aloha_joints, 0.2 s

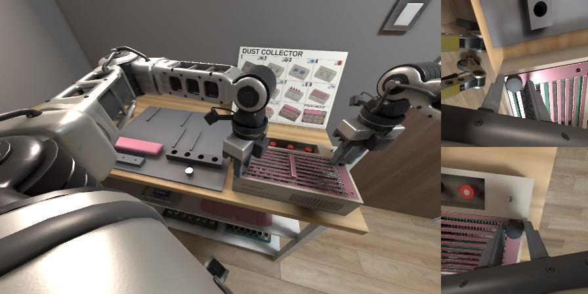R joints 93 14 -91 68 -87 91 12, 526 -51 912, 0 -1 -100, 68 -73 0, 31. L joints 91 49 -86 128 93 -93 -12, 335 154 912, 0 0 -100, 100 -2 0, 31. Torso joints 346. Base. Head 37 44. Camera 105 50 1223, 57 44 -69, 61 -79 0
[1.583, 0.854, -1.505, 2.234, 1.620, -1.622, -0.208, 0.28, 1.624, 0.237, -1.587, 1.190, -1.522, 1.593, 0.206, 0.28, 0.346, 0.000, 0.000, 0.000, 0.653, 0.767]

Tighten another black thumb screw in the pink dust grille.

[1.593, 0.853, -1.522, 2.235, 1.618, -1.612, 0.291, 0.28, 1.618, 0.239, -1.581, 1.197, -1.532, 1.593, -0.287, 0.28, 0.348, 0.000, 0.000, 0.000, 0.653, 0.766]
